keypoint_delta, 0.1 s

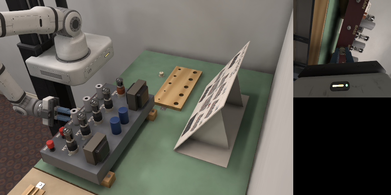R -336 735 820, 95 5 -31, 16 -92 34, 19. Base. Camera 795, -3 62 78, 100 6 0

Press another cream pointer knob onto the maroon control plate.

R505500498502482507496517493 B500500500
